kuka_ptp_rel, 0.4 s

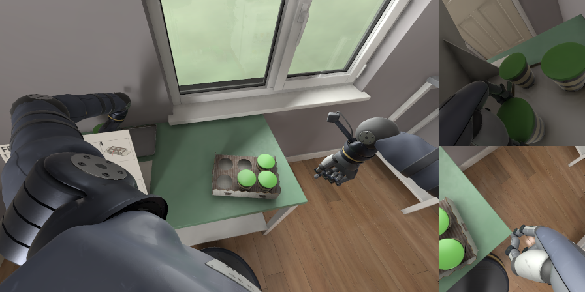R joints 78 27 -86 89 82 -88 92, 501 -61 938, -55 32 -77, 66 -39 -64, 0, tips 33 78 95, 29 109 121, 5 40 64, -10 37 59, -22 38 54. L joints 31 81 -65 57 75 -85 140, 243 744 822, 0 0 -100, 94 -33 0, 67, tips 15 -4 126, 23 -86 126, 6 -85 125, -10 -40 60, -21 -39 54. Torso joints 733. Head 36 52. Camera 112 44 1437, 50 36 -78, 58 -81 0

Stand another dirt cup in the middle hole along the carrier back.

R: PTP_REL {A1 -0.02, A2 0.09, A3 0.01, A4 0.08, A5 0.00, A6 0.03, A7 -0.02}
L: PTP_REL {A1 0.97, A2 3.65, A3 1.11, A4 5.41, A5 -0.02, A6 -2.83, A7 0.84}
L: GRIP(52.0)
L: SET_index({index_x 0.5, index_y 1.0, index_z -0.1})
L: SET_middle({middle_x -0.1, middle_y 1.6, middle_z -0.5})
L: SET_ring({ring_x 0.1, ring_y -0.4, ring_z -1.5})
L: SET_little({little_x -0.1, little_y -0.5, little_z -1.0})
